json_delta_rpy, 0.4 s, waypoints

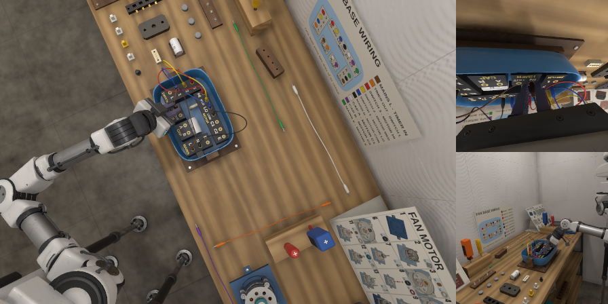R 709 158 938, 63 -12 -76, 17 99 -1, 14. Base. Camera 621 -109 1943, 8 5 -100, 58 -82 0

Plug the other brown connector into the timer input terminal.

{"arm": {"position": {"x": 0.0, "y": 0.0, "z": 3.0}, "grip": 0.00}, "base": {"forward": 0.1, "left": -0.1, "turn_left": 0.0}}
